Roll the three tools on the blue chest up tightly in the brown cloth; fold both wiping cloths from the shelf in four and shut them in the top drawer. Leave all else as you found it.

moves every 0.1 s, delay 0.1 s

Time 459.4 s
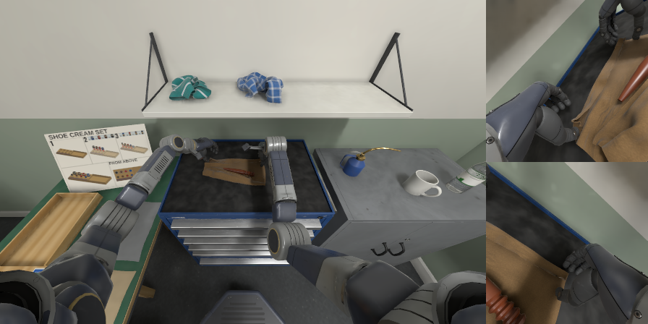C546 R524643392496600507500493600042t515519624i521575625m504575626r488576622l472578609e532617287 L463642397513597519446523419045t515485625i521425625m504424625r487424622l472422609e416605293 E500546

R498499500 L510499490496491503500t500497500
R499500500 L511500493497491503500
R499500501 L512502498498492501500
R498499501501500500500 L512503501499493500500
R498499504502500500500 L508502505501495500500
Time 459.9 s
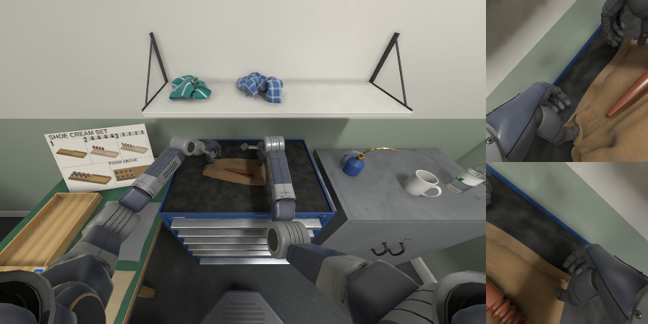C546 R522644393497600507500493600042t515519624i521575625m504575626r488576622l472578609e531616288 L468643395507599515459517411043t515482625i521425625m504424625r487424622l472422609e418605294 E500546

R498499508503500500500 L504499508503498499500
R498498510504500500500 L502498510504499499500
R498498510504499500500 L502498510503499499500
R498499510504499500500 L501498510503500499500
R498499509504499501500 L502498510504500499500
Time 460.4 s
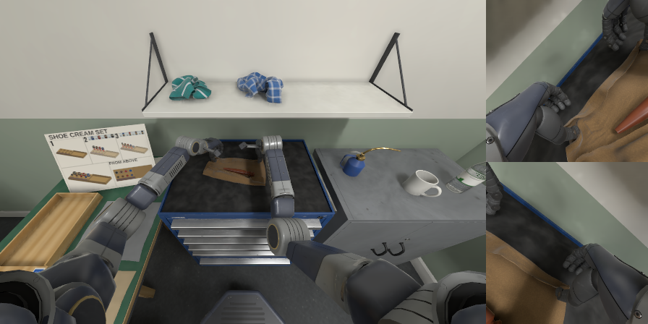C546 R521643399497599514499486599042t515519624i521575625m504575626r488576622l472578609e532614290 L469642401509597521461523411043t515482625i521425625m504424625r487424622l472422609e421604296 E500546

R498498509504499501500 L503499510503499498500
R498498510505500500500 L502499510503499499500
R498498510505500500500 L502498510503499499500
R498499509504499500500 L502498509503499499500
R498499509504499500500 L502498509504500499500
